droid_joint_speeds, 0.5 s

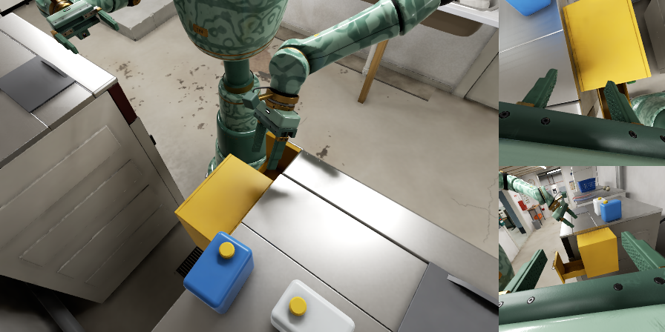R joints 14 25 -7 108 -99 87 -86, 401 -106 1330, 9 99 -7, 100 -9 -1, 110. L joints 12 90 -41 129 53 -59 -133, 375 408 1204, 55 7 -83, -39 -86 -33, 70. Torso joints 628. Camera 680 640 1774, -39 -36 -85, -61 79 -5

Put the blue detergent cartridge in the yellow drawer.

[0.00, 0.00, 0.00, 0.00, 0.00, 0.00, 0.00, 0.00, 0.63, -0.62, 0.25, -0.77, 0.85, -0.70, -0.18, 0.13, 0.000]
